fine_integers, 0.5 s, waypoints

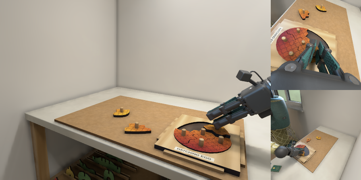R 819 -277 67, 4 74 -67, 100 -5 0, 10. Camera 287 -280 256, 86 45 -23, 47 -88 3
81936,-27723,6654,-17700,-16910,-7920,1039

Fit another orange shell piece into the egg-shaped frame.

81787,-27588,6351,-17666,-16948,-7934,0
